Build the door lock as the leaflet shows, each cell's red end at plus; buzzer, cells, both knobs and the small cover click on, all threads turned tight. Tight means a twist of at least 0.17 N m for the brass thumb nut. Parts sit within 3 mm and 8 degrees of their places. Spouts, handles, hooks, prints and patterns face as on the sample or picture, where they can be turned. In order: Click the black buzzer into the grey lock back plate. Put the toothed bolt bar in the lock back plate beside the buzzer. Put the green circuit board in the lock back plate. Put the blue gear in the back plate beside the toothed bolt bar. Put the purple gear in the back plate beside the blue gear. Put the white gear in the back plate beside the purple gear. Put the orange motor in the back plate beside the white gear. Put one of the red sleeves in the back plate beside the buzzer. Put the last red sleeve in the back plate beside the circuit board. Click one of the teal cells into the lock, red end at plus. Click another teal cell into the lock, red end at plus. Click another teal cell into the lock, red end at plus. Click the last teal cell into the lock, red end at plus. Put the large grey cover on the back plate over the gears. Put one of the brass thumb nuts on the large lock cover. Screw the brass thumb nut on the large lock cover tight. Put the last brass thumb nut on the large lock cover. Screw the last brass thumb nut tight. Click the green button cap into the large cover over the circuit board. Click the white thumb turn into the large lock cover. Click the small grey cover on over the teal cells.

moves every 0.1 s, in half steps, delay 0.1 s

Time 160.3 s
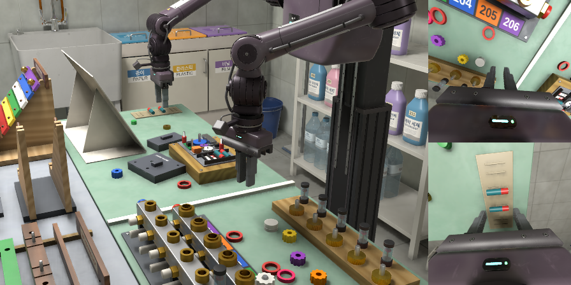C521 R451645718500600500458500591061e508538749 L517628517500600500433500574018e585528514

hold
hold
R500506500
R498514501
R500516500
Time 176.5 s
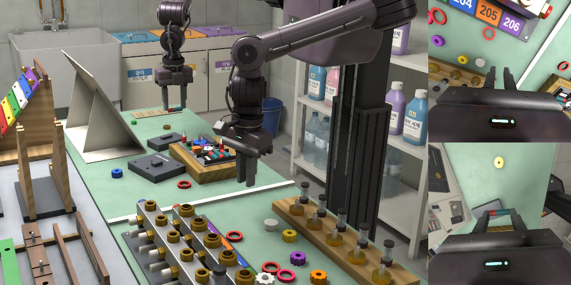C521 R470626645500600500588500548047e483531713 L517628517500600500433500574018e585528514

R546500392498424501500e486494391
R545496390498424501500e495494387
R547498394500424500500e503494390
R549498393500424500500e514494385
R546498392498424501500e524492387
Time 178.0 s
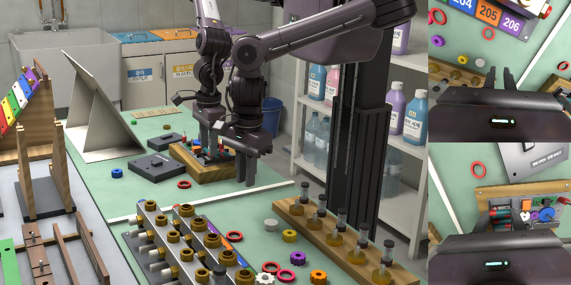C521 R496636582500600500457500590047e492532649 L517628517500600500433500574018e585528514

hold
hold
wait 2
R500498504
R501498506
R501498506
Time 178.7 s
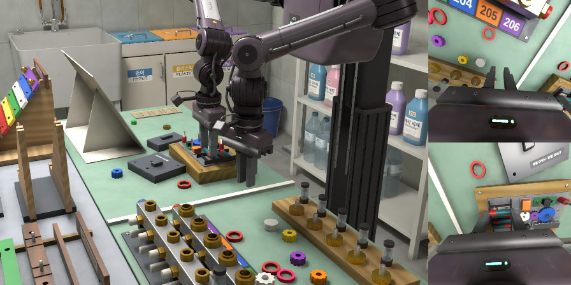C521 R496636582500600500457500590047e492532649 L517628516500600500433500574018e585528514

hold
hold
R501500502
R501504502
R502510504
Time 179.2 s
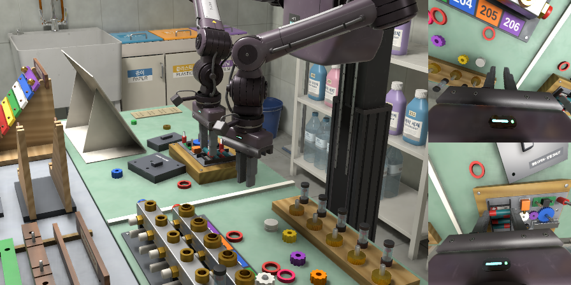C521 R496636582500600500457500590047e492532649 L517628516500600500433500574018e585528514

R502512504
R502512504
R502510504
hold
hold
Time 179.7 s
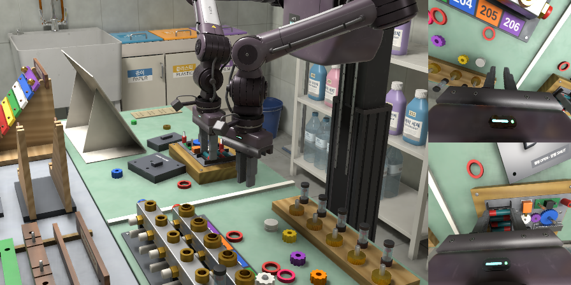C521 R496639582500600500457500590047e492534648 L517628516500600500433500574018e585528514

R502500504
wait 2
R500500504500500500510
R502500504500500500504
R502496504
R502490504
R501488502
R501492502
hold
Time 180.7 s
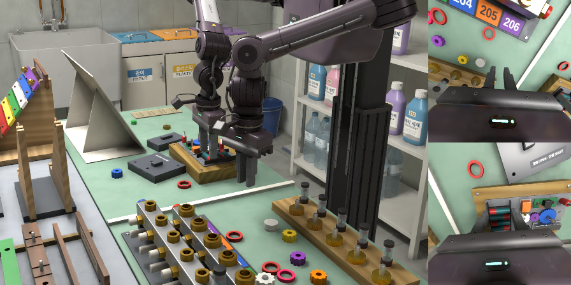C521 R496638582500600500457500590051e492533649 L517628517500600500433500574018e585528514

R501498502500500500481
hold
R502500504
hold
hold
R501502502
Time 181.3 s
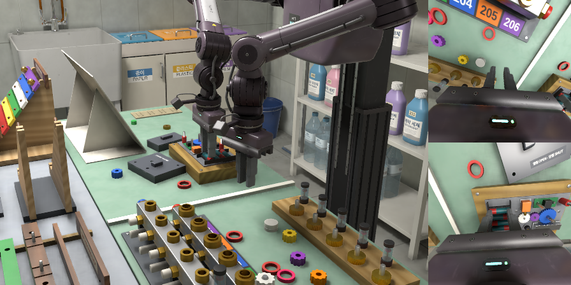C521 R496638582500600500457500590032e492533649 L517628516500600500433500574018e585528514

R501506502
R502510504
R502510504
hold
R500512504
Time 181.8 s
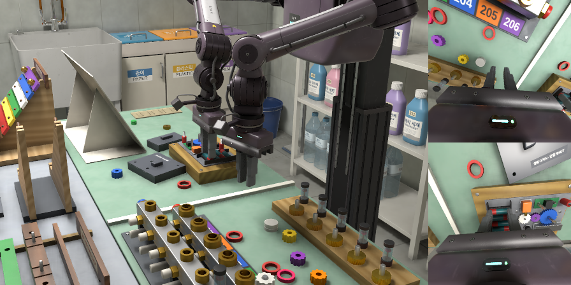C521 R496638582500600500457500590032e492534648 L517628517500600500433500574018e585528514

hold
hold
R500506504
R502502504
R502500504
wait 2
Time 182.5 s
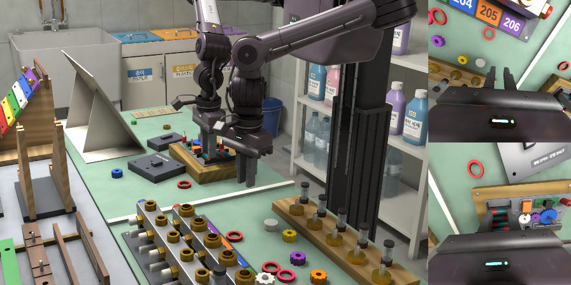C521 R496638582500600500457500590032e492534648 L517628516500600500433500574018e585528514

R497494504
R488488503500498500500
R464488504500492500500
R438494505500484500500
R411496504498476501500
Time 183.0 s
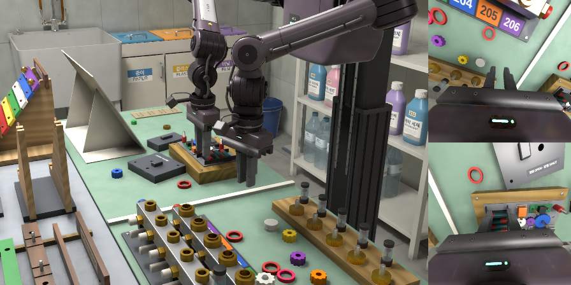C521 R490637583500600500453500588032e492533649 L517628516500600500433500574018e585528514

R393498504498472501500
R393500504500474500500
R409506503500478500500e518540472
R442514503498484501500e515548480
R474520506e514542482
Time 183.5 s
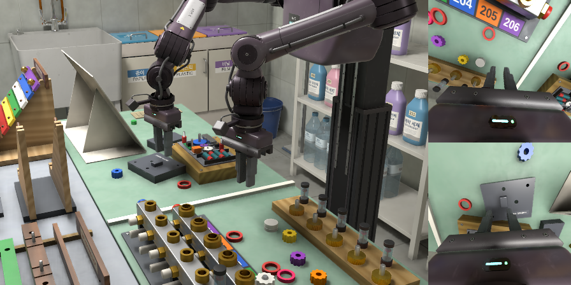C521 R463638583501600500435500576032e493536646 L517628516500600500433500574018e585528514

R491512504501498502500e513526485 Le493504499
hold
hold
hold
hold
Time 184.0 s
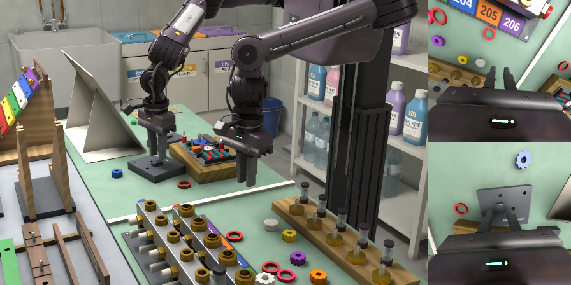C521 R461640583500600500433500574032e495541644 L517628516500600500433500574018e585528514

R503500505
R503502505
R500504504
R498512505
R500520504
R502522504
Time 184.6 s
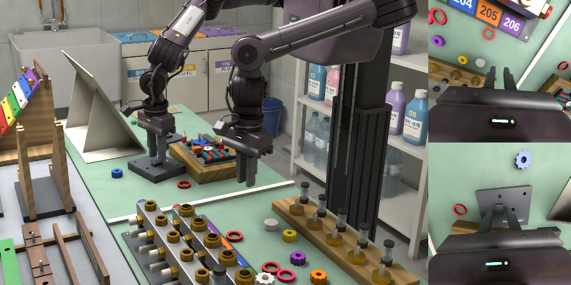C521 R461642583500600500433500574032e495542644 L517628516500600500433500574018e585528514

R503516505
R503506505
hold
hold
R503498505500500500468
hold
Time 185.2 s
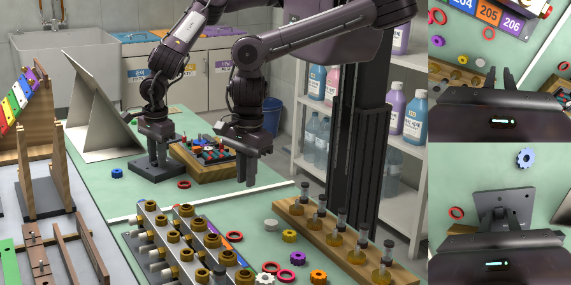C521 R461646583500600500433500574032e496545643 L517628516500600500433500574018e585528514

hold
hold
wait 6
R504498505
R505498506
hold
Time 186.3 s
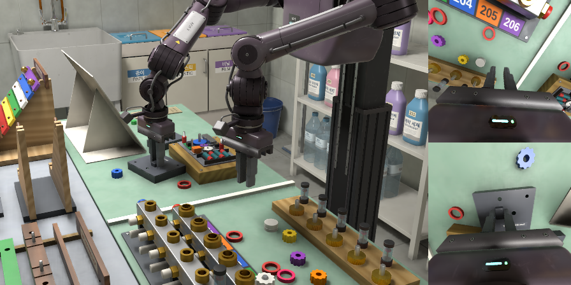C521 R461646583500600500433500574018e496545643 L517628516500600500433500574018e585528514

hold
hold
R503492505 L504498494498498501500
R503480505 L510498480496494502500
R502460504 L521498450495486504500
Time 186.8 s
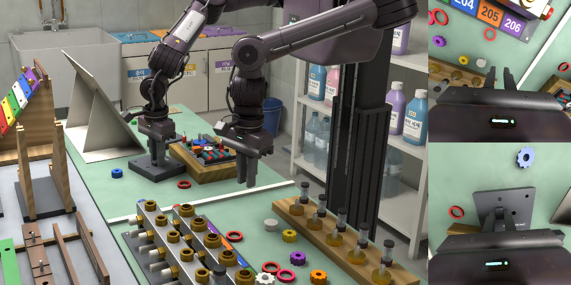C521 R461645583500600500433500574018e496544643 L518628515499600500432500573018e586528514

R504440505 L531498421494476507519
R510430506 L539498400491470509500
R515428513500502500500 L542496392488468508500
R536436529500510500500 L543496389487468506500
R560446547499516498500 L543496389487468506500
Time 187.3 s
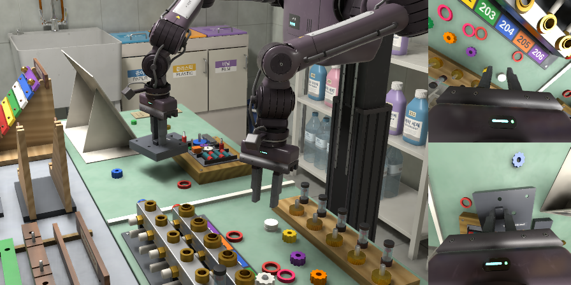C521 R463628584499600500434499575018e492533648 L527628490494599491416500554037e597531512

R579466560499522498500 L543496389487468506500
R592486567500526500500 L543498389487468506500
R593498567502524499500e482486555 L544502386486468504500
R585506559501522497500e491482537 L546508386486468504500
R560522543501516497500e494498520 L544528386486468502500
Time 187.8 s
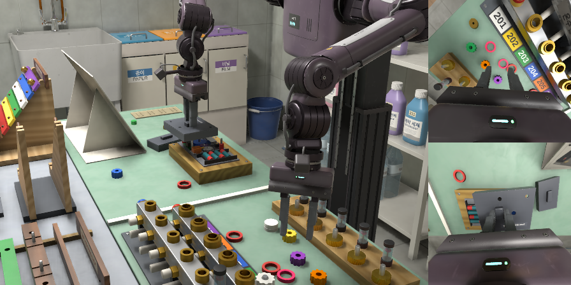C521 R485622600499600500452500588018e483526668 L539629458494597478403500526037e601533512

R534538526502510499500 L543546389486468502500e439542502
R514534511 L535554406487472502500
R504524505 L532560423489476501500
R502512504 L521548446491484500500
R502504504 L512532474494492501500
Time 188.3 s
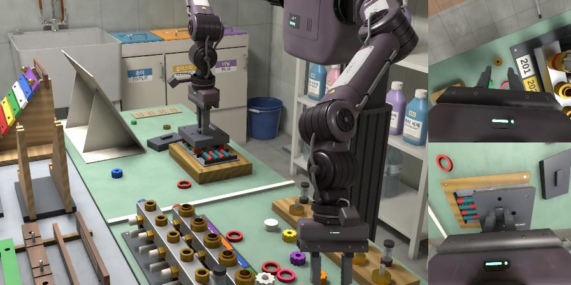C521 R492630605500600501457499591018e482528671 L549642431500595468400500500037e586544513

L504516494
L502506504498498501500
hold
hold
hold
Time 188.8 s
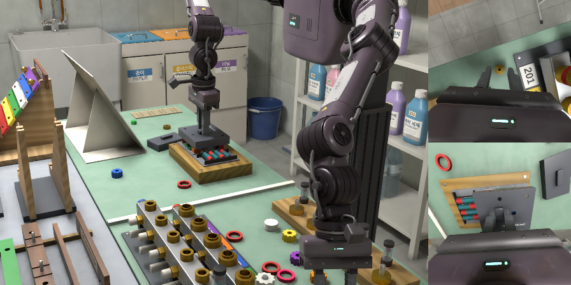C521 R492630605500600500457500590018e482528671 L550646428501594466400500497037e579552516

L503496507
hold
R501498502
R500498500
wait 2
R499502503 L503500505
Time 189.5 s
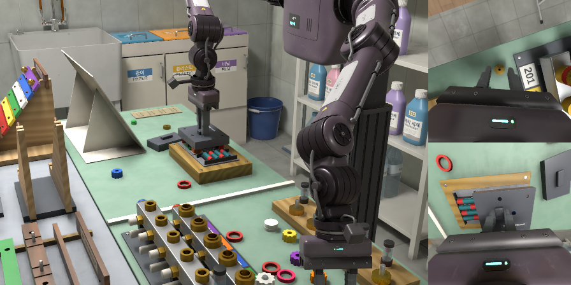C521 R492630604500600500457500590018e482528670 L550646428501594466400500497037e579552516

R499504503 L503504505
R499508503 L503512505
R502512504 L501516506
R502516504 L503514507
R502516504 L503506507500500500480
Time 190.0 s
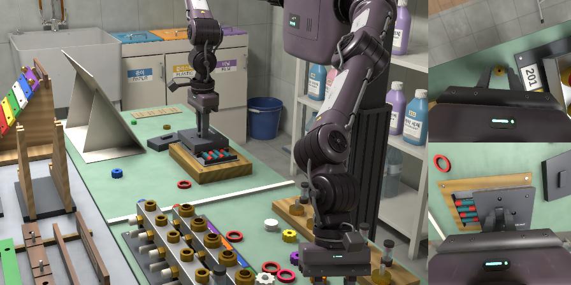C521 R491633604500600500457500590018e482530670 L549650428501594466400500497037e575557519

R502514504 Le495506504
R502510504
hold
hold
hold
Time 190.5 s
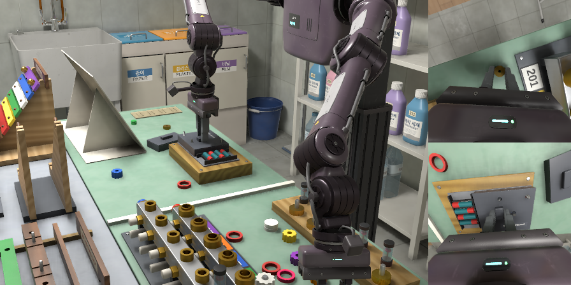C521 R491636604500600500458500591018e482532669 L549651428501594466400500497023e574558519

hold
L503496507498500501493
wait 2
R502502504500500500510
R502502504500500500505
hold
